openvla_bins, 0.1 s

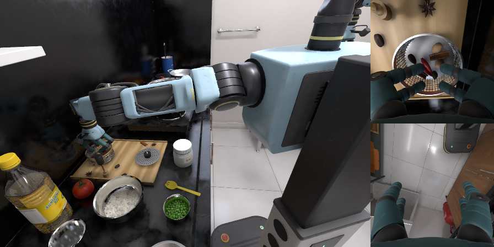R 658 -285 756, 5 84 53, -97 16 -16, 112, tips 19 -66 131, 19 66 131, -19 66 131, -19 -66 131. L -382 121 763, 5 85 53, -98 -6 18, 23, tips 19 19 109, 19 -20 109, -19 -20 109, -19 19 109. Base. Camera 535, -5 -84 -54

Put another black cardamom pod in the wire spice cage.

128 128 128 128 128 128 255 128 128 128 128 128 128 128 128 128 128 128 128 129 125 132 128 127 128 52 128 128 128 128 128 128 128 128 128 128 128 128 128 128 128
